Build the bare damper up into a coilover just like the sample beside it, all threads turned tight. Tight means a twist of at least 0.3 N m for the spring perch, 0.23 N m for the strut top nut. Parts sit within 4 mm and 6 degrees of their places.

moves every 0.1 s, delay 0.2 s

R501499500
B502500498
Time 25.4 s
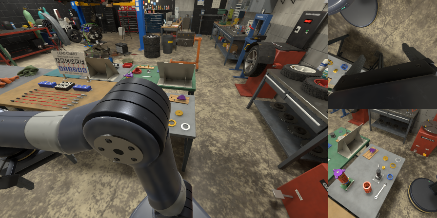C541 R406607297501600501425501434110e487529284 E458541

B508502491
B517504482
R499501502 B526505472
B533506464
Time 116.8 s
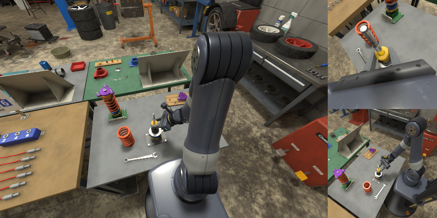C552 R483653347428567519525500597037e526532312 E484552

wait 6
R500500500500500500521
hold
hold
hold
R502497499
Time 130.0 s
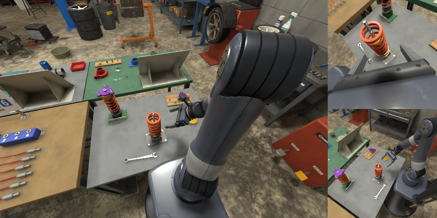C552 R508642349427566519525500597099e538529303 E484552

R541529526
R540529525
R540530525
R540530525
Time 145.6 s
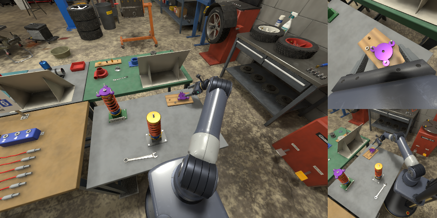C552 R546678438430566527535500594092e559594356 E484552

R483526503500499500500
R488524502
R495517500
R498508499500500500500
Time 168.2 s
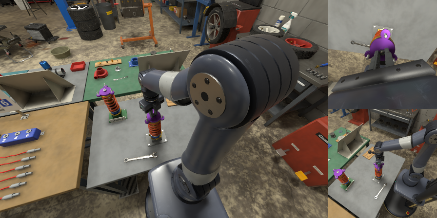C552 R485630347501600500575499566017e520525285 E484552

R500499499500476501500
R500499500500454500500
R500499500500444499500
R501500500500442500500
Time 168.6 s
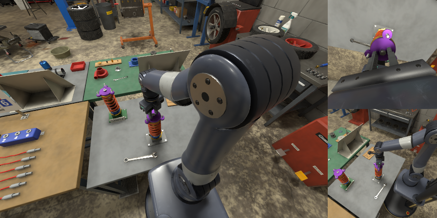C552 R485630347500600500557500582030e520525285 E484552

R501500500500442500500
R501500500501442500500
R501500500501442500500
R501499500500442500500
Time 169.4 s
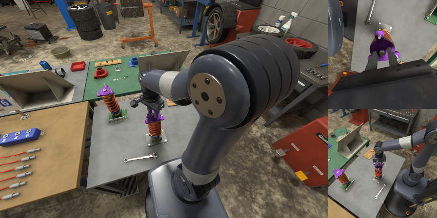C552 R485630347500600500409500541030e520525285 E484552

R501500500501442500500
R500499500501442499500
R500499500500442499500
R501500500500442500500
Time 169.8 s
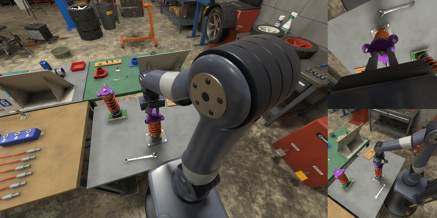C552 R485630347500600500410500457030e520525285 E484552

R501500500500443500500
R501500499501442500500
R500500500501442500500
R501499500500442500500
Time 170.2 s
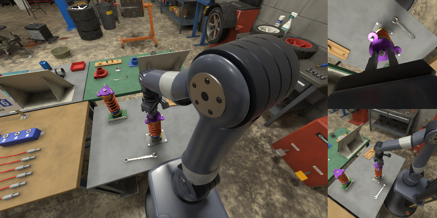C552 R485630347500600500475500403030e520525285 E484552

R501499500500441499500
R501500500501442500500
R500500500501442500500
R501500500501447500483
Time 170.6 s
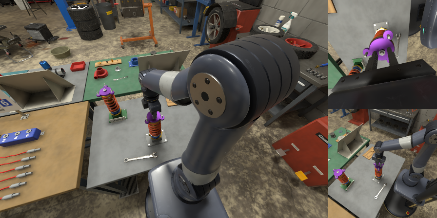C552 R485630347500600500558500419030e520525285 E484552

R501500500500467500500
R501499500500487500500
hold
R500499500500504500500
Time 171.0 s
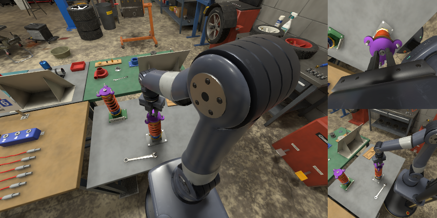C552 R485630347500600500595500468017e520525285 E484552

R500499500500525500495
R500499500500546500500
R501499500500556500500
R501499500500557500500
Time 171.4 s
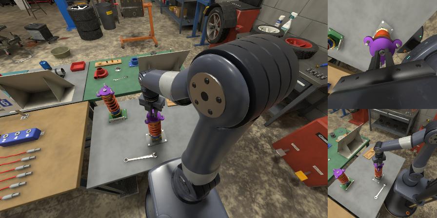C552 R485630347500600500584500446017e520525285 E484552

R501499499499559501500
R501499499499558501500
R501499499499558500500
R501499499499558500500
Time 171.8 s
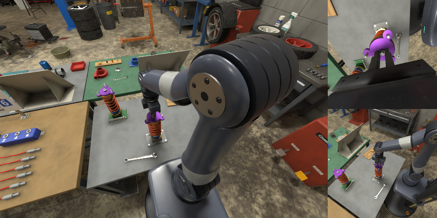C552 R485630347500600500513500401017e520525285 E484552

R501499498499558500500
R501499498499558500500
R501499498499557501500
R501499498499559501500
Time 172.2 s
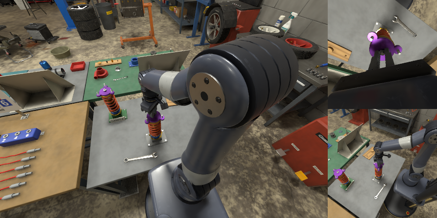C552 R485630347500600501433501426017e520525285 E484552

R501499498499558501500
R500499497499558501500
R500499497499558501500
R500499497499557501500
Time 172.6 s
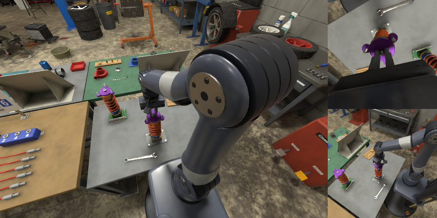C552 R485630347500600501400500504017e520525285 E484552

R500499497499558501500
R500499498499559501500
R499499498499558501500
R499499498499557501500
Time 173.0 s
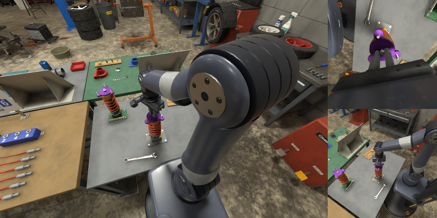C552 R485630347501600501439500579017e520525285 E484552

R499499498499558501500
R499499498500559501500
R499499499500558501500
R499499499499554501500
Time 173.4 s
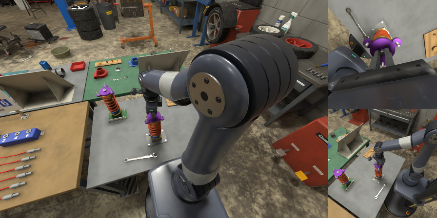C552 R485630347501600500521499598017e520525285 E484552

R499499499500533501500
R499499499500513501500
hold
hold
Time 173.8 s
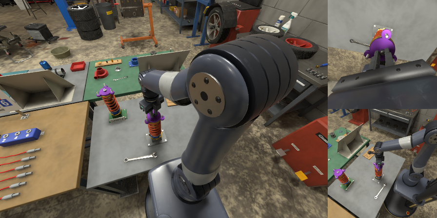C552 R485630347501600501574499567017e520525285 E484552

R499499499500500501513
R499499499500496501500
R500499499500476500500
R501500500500454500500
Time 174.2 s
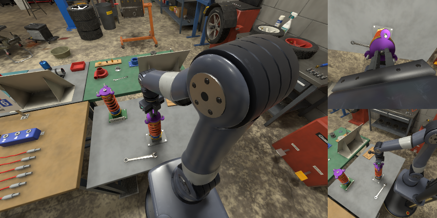C552 R485630347500600501575499566023e520525285 E484552

R501500500500444500500
R500500500500443500500
R500500500500441500500
R501500500500442500500
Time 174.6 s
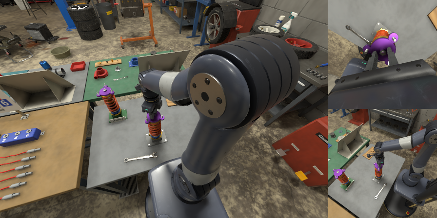C552 R485630346500600500517500598030e520525285 E484552

R501499500500442500500
R501499500501441500500
R501500500501442500500
R501500500500443500500
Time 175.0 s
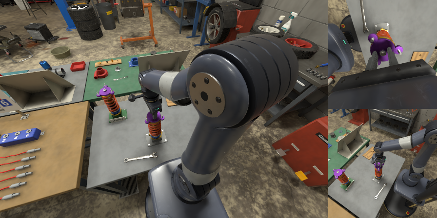C552 R485630347500600500435500576030e520525285 E484552

R500500500500442499500
R500500500501442500500
R501499500500442500500
R501499500500442500500
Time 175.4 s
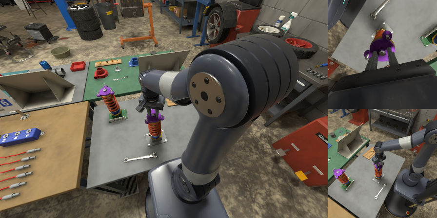C552 R485630347500600500400500500030e520525285 E484552

R501500500501443500500
R501500499501443500500
R501499499501442499500
R500500500500442499500
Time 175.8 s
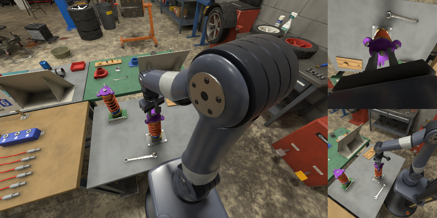C552 R485630347500600500436500423030e520525285 E484552

R500500500500441500500
R501500500500441500500
R501499500501442500500
R501499500501442500500
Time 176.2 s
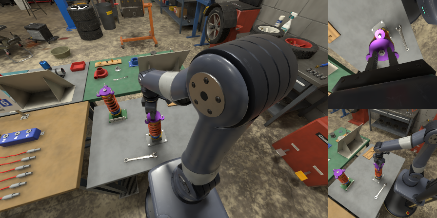C552 R485630346500600500518500402030e520525285 E484552

R501500500501442500500
R501500500500446500483
R500500500500466500500
hold
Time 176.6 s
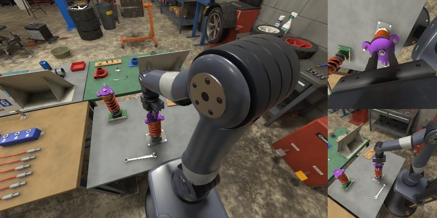C552 R485630347500600500587500450030e520525285 E484552

hold
hold
hold
R501499500500504500495
R501499500500524500500
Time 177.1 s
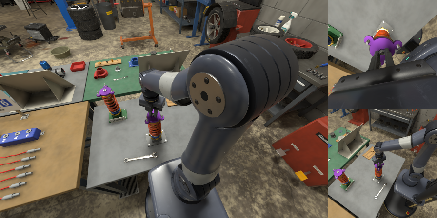C552 R485630347500600500595500468017e520525285 E484552

R501499500500546500500
R501499500500556500500
R501500500500558500500
R501499499499557500500
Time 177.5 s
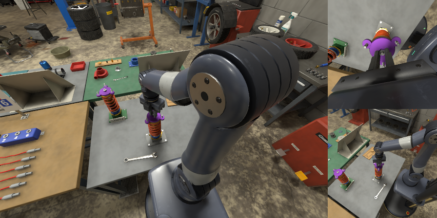C552 R485630347500600500570500429017e520525285 E484552

R501499499499558500500
R501500499499558501500
R501500499499558501500
R501499498499558500500
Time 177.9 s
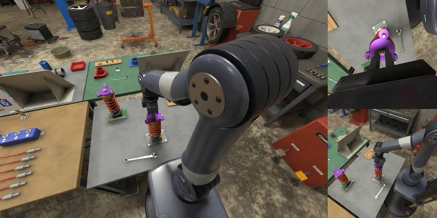C552 R485630347500600501491501400017e520525285 E484552

R501500498499558500500
R501500498499558501500
R501500498499558501500
R501500498499558501500
